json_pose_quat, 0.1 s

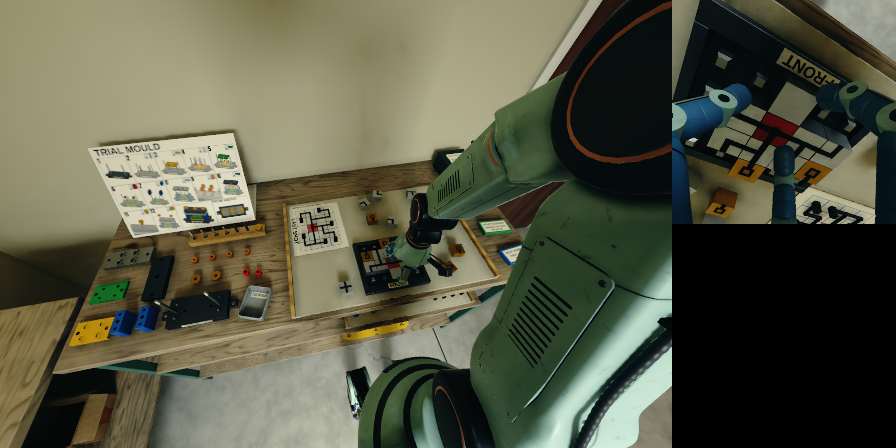R 296 -43 78, 0 1 -100, -2 100 1, 55, tips 0 -35 146, 30 17 147, -32 19 146. Base. Camera 44 197 682, 58 -11 -80, -18 -98 0
{"arm": {"position": [0.296, -0.043, 0.078], "rotation": [0.001, -0.008, 1.000, 0.006], "gripper": 0.055, "thumb": [0.000, -0.035, 0.146], "index": [0.030, 0.017, 0.147], "middle": [-0.032, 0.019, 0.146]}, "base": [0.000, 0.000, 0.000]}

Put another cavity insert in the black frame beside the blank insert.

{"arm": {"position": [0.294, -0.073, 0.083], "rotation": [0.001, -0.043, 0.999, 0.006], "middle": [-0.031, 0.018, 0.146]}}
